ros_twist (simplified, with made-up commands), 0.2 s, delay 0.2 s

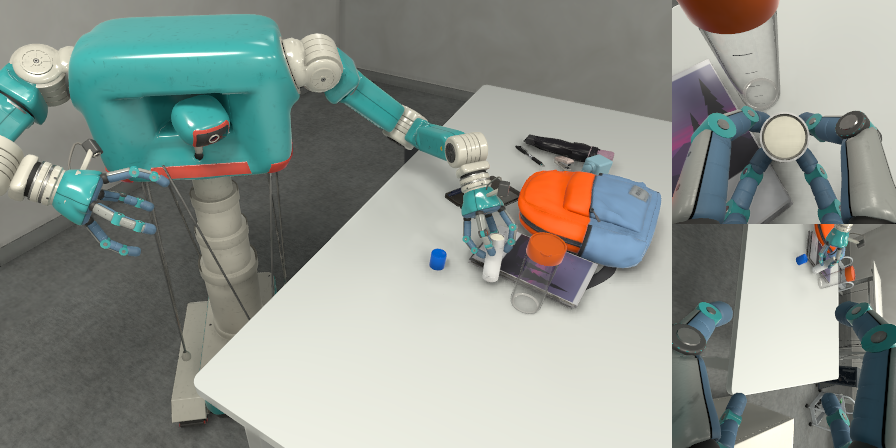R 420 -32 250, -6 84 -54, 92 26 30, 106, tips 0 -60 123, 60 0 123, 0 60 123, -60 0 123. L 389 595 80, 73 13 -67, 60 -61 52, 33, tips 0 23 122, 23 0 122, 0 -23 123, -23 0 123. Camera 1018 191 678, -78 10 -62, 13 99 0

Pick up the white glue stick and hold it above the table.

right_twist: {linear: {x: 0.020, y: 0.080, z: -0.041}, angular: {x: 0.36, y: 0.42, z: -0.11}}
right_gripper: {position: 0.080}
right_thumb: {thumb_x: 0.000, thumb_y: 0.023, thumb_z: -0.002}
right_index: {index_x: -0.037, index_y: 0.000, index_z: -0.002}
right_middle: {middle_x: 0.000, middle_y: -0.037, middle_z: -0.002}
right_ring: {ring_x: 0.037, ring_y: 0.000, ring_z: -0.002}
left_twist: {linear: {x: 0.010, y: -0.116, z: 0.063}, angular: {x: -0.44, y: 0.13, z: 0.09}}
left_gripper: {position: 0.018}
left_thumb: {thumb_x: 0.000, thumb_y: 0.000, thumb_z: 0.000}
left_index: {index_x: 0.000, index_y: 0.000, index_z: 0.000}
left_middle: {middle_x: 0.000, middle_y: 0.000, middle_z: 0.000}
left_ring: {ring_x: 0.000, ring_y: 0.000, ring_z: 0.000}
